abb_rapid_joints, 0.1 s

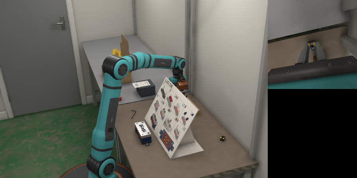R joints -44 13 98 0 69 118, 570 495 30, -1 0 -100, 96 28 -1, 22. Base. Camera 360 -1512 1108, -4 89 -46, 100 1 -6
MoveAbsJ [-44.1,13.1,97.6,0.2,69.3,117.9], vmax, fine, tool0;
g_MoveTo 21.6;
Set_base [0.0,0.0,0.0];

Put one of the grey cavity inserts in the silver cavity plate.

MoveAbsJ [-44.6,8.8,100.9,-0.1,70.0,105.0], vmax, fine, tool0;
g_MoveTo 0.0;
Set_base [0.2,-0.1,0.0];
